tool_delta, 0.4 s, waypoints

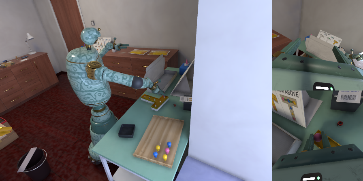R 152 804 1226, 70 70 12, 17 0 -99, 25. L -168 486 1782, 99 7 -15, -14 -7 -99, 110. Base. Camera 882, -7 52 85, 99 13 0

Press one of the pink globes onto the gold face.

R493500512500500500475 L500500500500500500500 B500500500
